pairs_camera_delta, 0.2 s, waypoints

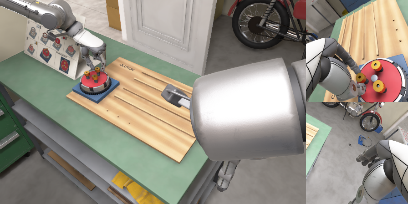R 151 94 404, 2 71 71, 76 -47 45, 104, tips 9 -10 133, 25 112 135, 7 113 135, -11 113 131. L -219 -134 938, 1 71 71, -98 -14 15, 10, tips 16 -33 134, 18 -71 136, 7 -47 69, -11 -46 61. Camera 659, -2 -71 -71

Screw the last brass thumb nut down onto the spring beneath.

R: position x=+0 y=+0 z=+0 | L: position x=+0 y=+0 z=+0 rotation rx=+0.0 ry=-8.9 rz=-9.5 grip=+2 thumb thumb_x=+0 thumb_y=+2 thumb_z=+0 index index_x=+0 index_y=-1 index_z=+0 middle middle_x=+0 middle_y=+0 middle_z=+4 ring ring_x=+0 ring_y=+1 ring_z=+3
